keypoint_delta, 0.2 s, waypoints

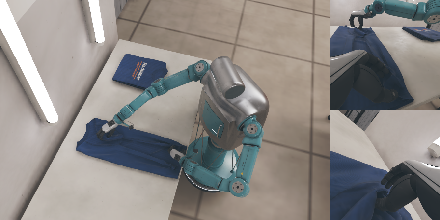R -303 1682 935, -32 93 -19, -80 -37 -47, 37, tips 15 21 125, 21 73 125, 4 73 125. L 152 1692 865, 21 69 69, 96 0 -29, 44, tips 15 -17 125, 21 -76 125, 4 -77 125. Base. Camera 1726, 3 83 56, 100 -4 0

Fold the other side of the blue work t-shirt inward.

R496500484502501502495497498t500500499i500500500m500500500 L500495496494501500502501497t500501500i500500500m500500500 B500500500
